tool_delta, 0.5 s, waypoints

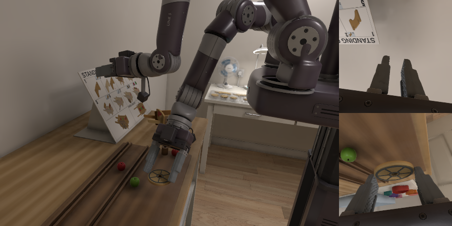R -2 347 515, -31 76 -57, 88 0 -48, 64. L -193 135 717, -84 26 47, -52 -19 -83, 22. Base. Camera 432, 2 33 94, 100 -7 0

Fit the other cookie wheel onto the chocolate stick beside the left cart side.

R500500500500500500496 L499499499 B518445535
